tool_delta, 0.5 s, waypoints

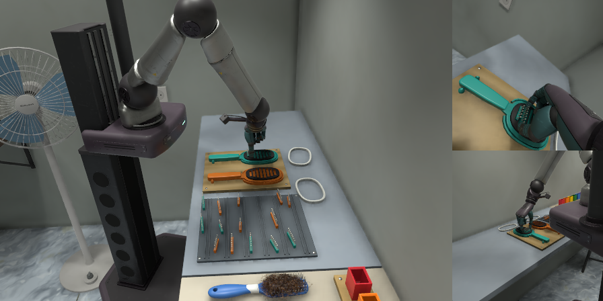R 56 608 1061, 0 100 0, -1 0 100, 20, tips 15 22 125, 15 71 125, 6 43 72, -10 40 65, -22 40 58. Base. Camera 647, -3 49 87, 100 6 0

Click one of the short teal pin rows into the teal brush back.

R500500503500500500483t501515496i502485497m500500495r500500495l500501498 B500500500
